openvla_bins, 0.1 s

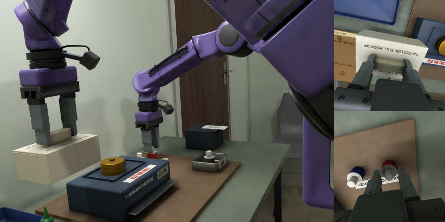R -52 118 1095, 7 98 17, 49 -18 85, 34. L -205 42 612, 7 98 17, 47 -18 86, 55. Base. Camera 1154, -7 -98 -17

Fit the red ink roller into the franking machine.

128 128 128 128 128 128 85 128 128 128 128 128 128 122 128 128 128
